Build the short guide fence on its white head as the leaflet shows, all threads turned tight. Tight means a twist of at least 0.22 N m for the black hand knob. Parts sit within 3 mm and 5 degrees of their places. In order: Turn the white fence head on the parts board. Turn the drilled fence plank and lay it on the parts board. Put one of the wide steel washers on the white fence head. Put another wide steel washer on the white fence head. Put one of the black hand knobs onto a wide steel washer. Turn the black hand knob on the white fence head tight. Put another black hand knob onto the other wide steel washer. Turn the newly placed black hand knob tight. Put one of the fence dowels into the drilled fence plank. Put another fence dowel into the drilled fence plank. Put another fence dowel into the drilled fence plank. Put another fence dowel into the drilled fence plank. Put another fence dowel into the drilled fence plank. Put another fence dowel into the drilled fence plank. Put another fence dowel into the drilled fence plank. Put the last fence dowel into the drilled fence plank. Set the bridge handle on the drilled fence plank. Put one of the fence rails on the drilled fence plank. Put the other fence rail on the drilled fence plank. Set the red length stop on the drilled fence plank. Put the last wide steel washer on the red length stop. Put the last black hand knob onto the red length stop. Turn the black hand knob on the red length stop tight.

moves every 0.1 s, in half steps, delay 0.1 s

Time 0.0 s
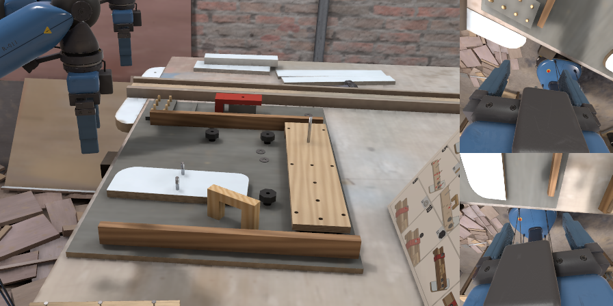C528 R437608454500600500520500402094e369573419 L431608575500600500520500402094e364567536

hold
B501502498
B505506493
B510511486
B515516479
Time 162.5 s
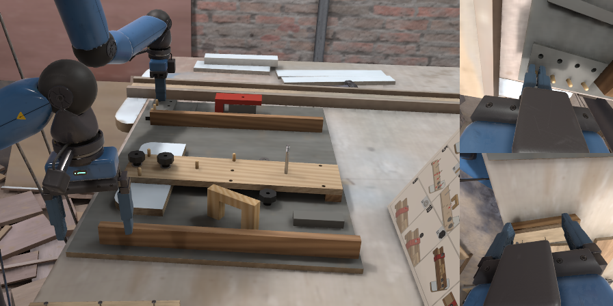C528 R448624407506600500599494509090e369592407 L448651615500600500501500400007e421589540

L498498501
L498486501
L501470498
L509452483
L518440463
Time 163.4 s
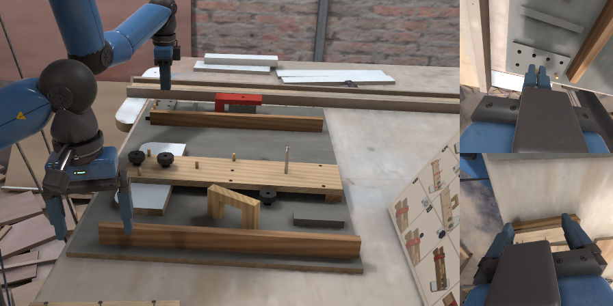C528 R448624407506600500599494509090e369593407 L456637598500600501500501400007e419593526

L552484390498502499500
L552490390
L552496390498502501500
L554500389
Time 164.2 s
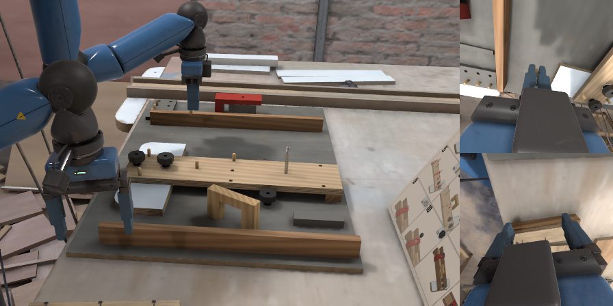C528 R448624407506600500599494509090e369592407 L480633549500600501498501400007e411594512

L553500392498502499500
L554500389
L554500389498502501500
L554502389
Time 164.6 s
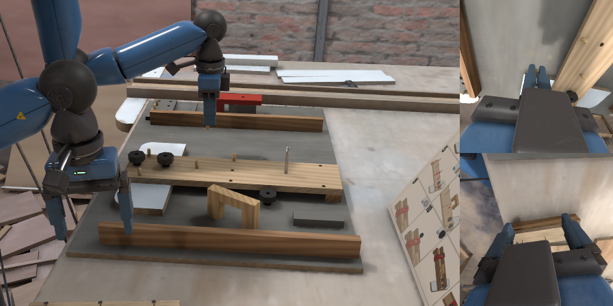C528 R448624407506600500599494509090e369592407 L492633522500600501496501400007e416594513

L553512394
L547520402498502499500
L537522424
L524520449
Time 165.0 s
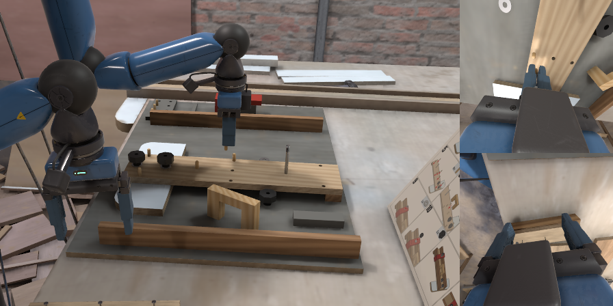C528 R448624407506600500599494509090e369592407 L501636503500600501495501400007e424593510

L513512473
hold
hold
hold
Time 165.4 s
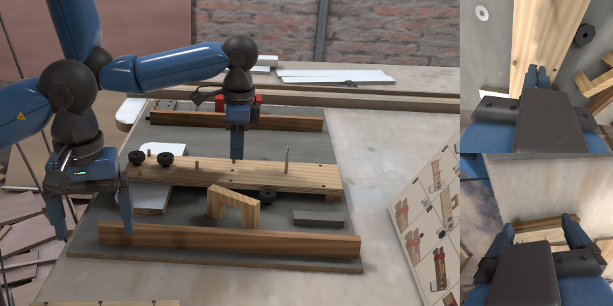C528 R448624407506600500599494509090e369592407 L504638498500600500495500400007e426593510

L498510499
L496520499
L496518499
L498512501
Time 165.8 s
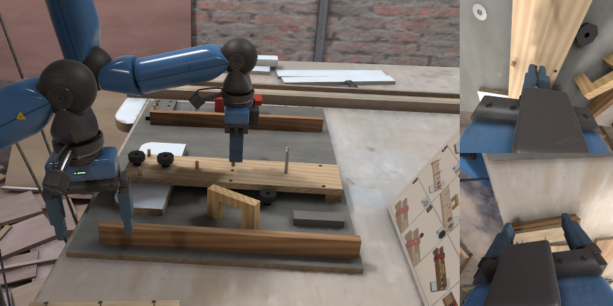C528 R448624407506600500599494509090e369592407 L503641498500600500495500400007e425593510

L500510500
L500508500
L500508500
L500508500
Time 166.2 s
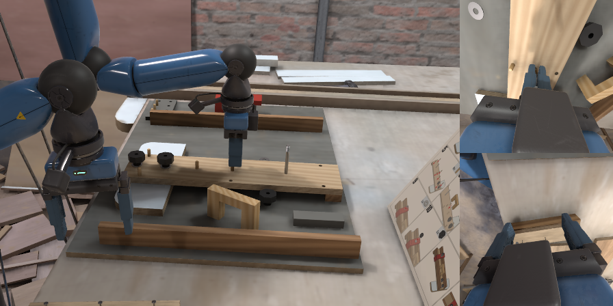C528 R448624407506600500599494509090e369592407 L503643498500600500495500400007e425593510

hold
hold
hold
L499506498
L499510498500500500513
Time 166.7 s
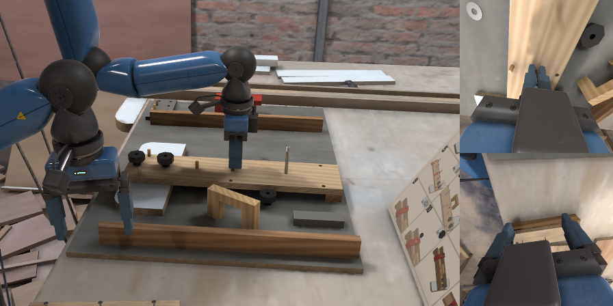C528 R448624407506600500599494509090e369592407 L503644498500600500495500400007e424593510

L499508498
hold
hold
hold
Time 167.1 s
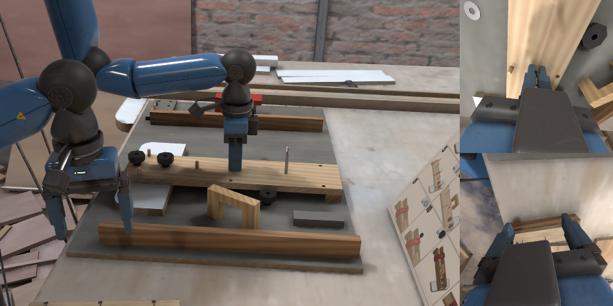C528 R448624407506600500599494509090e369593407 L503646498500600500495500400020e424593510

hold
L501496502
L501482502
L499468504
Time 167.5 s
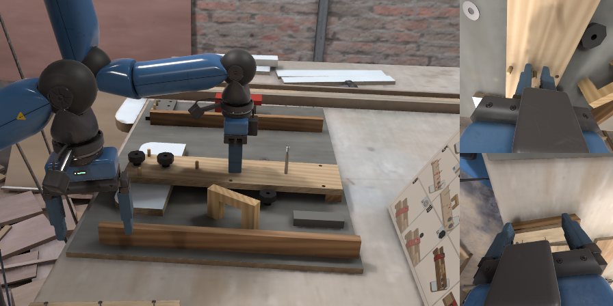C528 R448624407506600500599494509090e369593407 L503645498500600500495500400020e424593510

L487464525
L472466552
L458478580
L446494598500498500500
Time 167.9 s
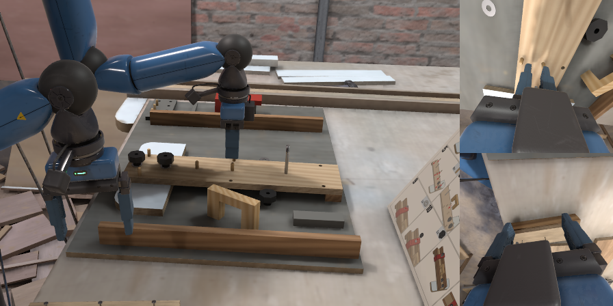C528 R448624407506600500599494509090e369592407 L499638506500600500495500400020e419594512

L442502606
L443504607502498501500
L445506607502498501500
L445506607
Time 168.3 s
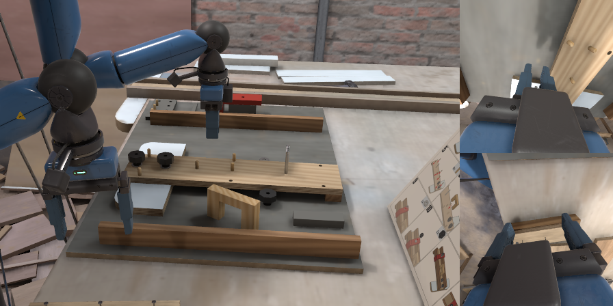C528 R448624407506600500599494509090e369592407 L487638530500600499497499400020e410594512

L445506607502498501500
L445504607
L445504607502498501500
L444506609
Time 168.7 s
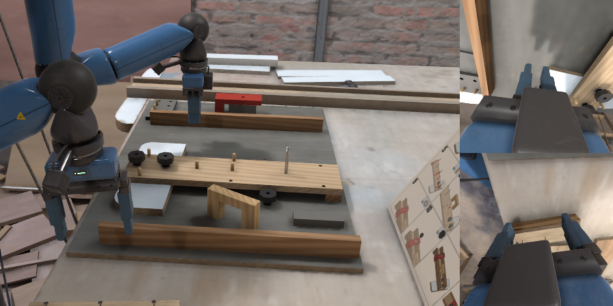C528 R448624407506600500599494509090e369592407 L473639556500600499498499400020e409594511

L444506609502498501500
L446504609
L446504609501498502500
L446506609
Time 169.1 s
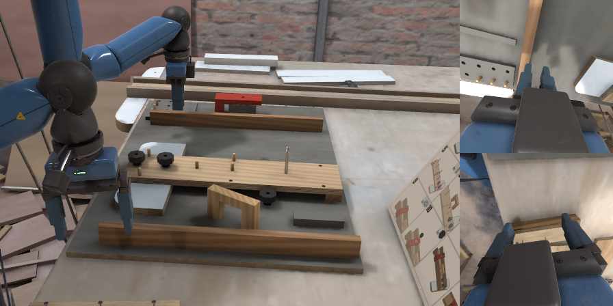C528 R448624407506600500599494509090e369592407 L462640577500600499499499400020e414594517

L446510609502498499500
L446514604
L456526587502498501500
L467538562
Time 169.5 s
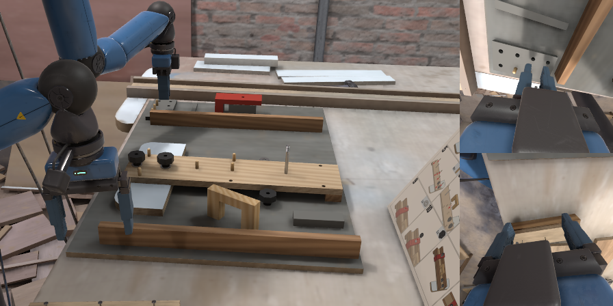C528 R448624407506600500599494509090e369592407 L450644602501600499501499400020e418592529

L483540534
L497534511
L502520499
hold
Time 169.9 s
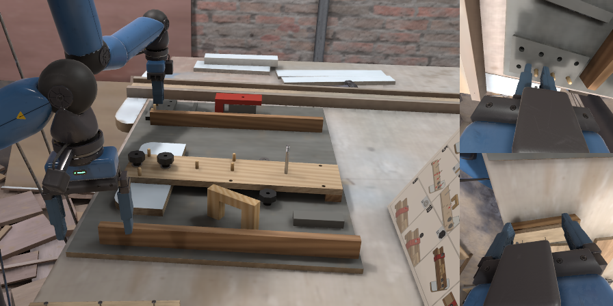C528 R448624407506600500599494509090e369592407 L448651606500600500501500400020e418592532

hold
hold
L498500501500500500480
hold
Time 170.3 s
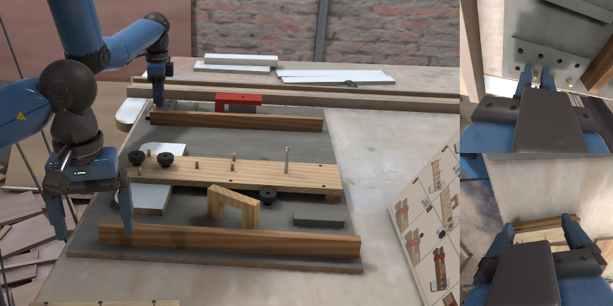C528 R448624407506600500599494509090e369592407 L448651606500600500501500400020e418592532

hold
hold
hold
hold
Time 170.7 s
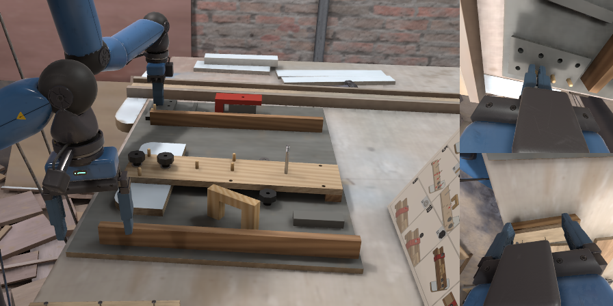C528 R448624407506600500599494509090e369592407 L448651606500600500501500400007e418592532

L501496502
L501484502
L503470497
L509452481
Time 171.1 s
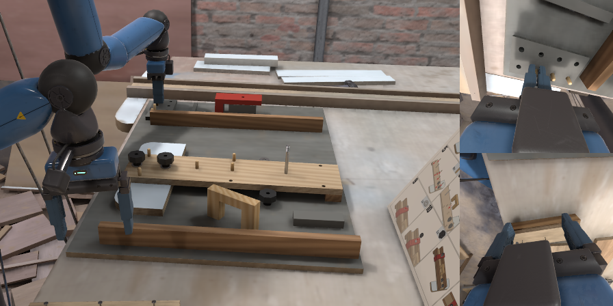C528 R448624407506600500599494509090e369592407 L448648606500600500501500400007e418592532

L517440459
L533448429
L546462404
L551474392
